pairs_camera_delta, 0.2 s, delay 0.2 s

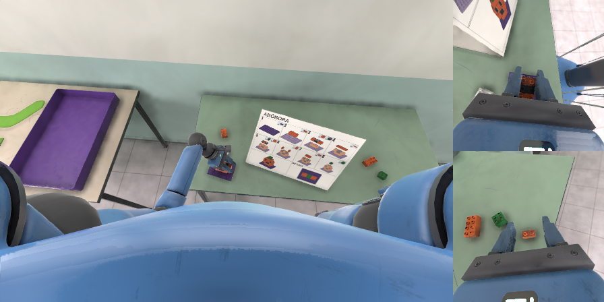R 760 195 824, 73 -2 69, 38 84 -38, 56. L 21 75 861, 61 50 61, -31 86 -39, 30. Base. Camera 891, 0 -41 -91

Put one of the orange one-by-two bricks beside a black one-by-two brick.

R: position x=+0 y=+0 z=+0 | L: position x=+2 y=+5 z=+7 rotation rx=+0.2 ry=-0.1 rz=+0.0 grip=-30 | base forward=+0 left=+0 turn_left=+0.0
